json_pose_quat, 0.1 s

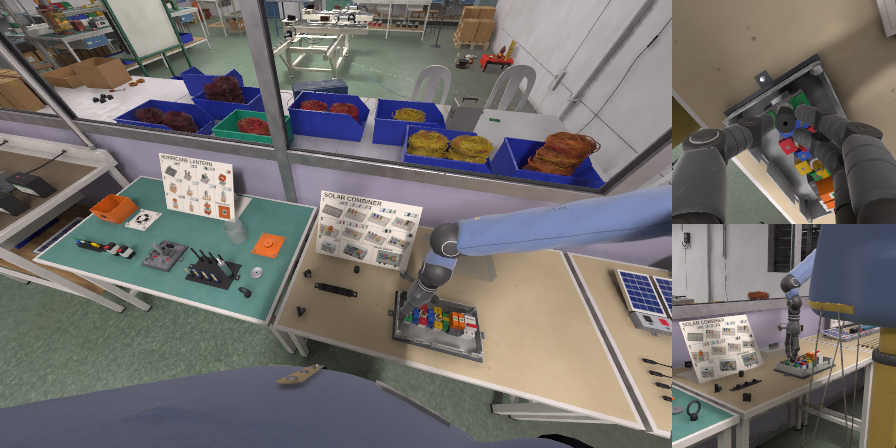R 481 -178 95, -1 0 -100, 82 -57 -1, 23, tips 0 -23 176, 15 22 178, -15 22 178. Base. Camera 131 12 907, 62 16 -77, 24 -97 0
{"arm": {"position": [0.481, -0.178, 0.095], "rotation": [0.003, -0.887, -0.462, 0.004], "gripper": 0.023, "thumb": [0.000, -0.023, 0.176], "index": [0.015, 0.022, 0.178], "middle": [-0.015, 0.022, 0.178]}, "base": [0.000, 0.000, 0.000]}

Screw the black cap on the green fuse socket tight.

{"arm": {"position": [0.480, -0.178, 0.092], "rotation": [0.004, -0.883, -0.469, 0.004], "gripper": 0.015, "thumb": [0.000, -0.020, 0.177], "index": [0.015, 0.018, 0.178], "middle": [-0.015, 0.018, 0.178]}}
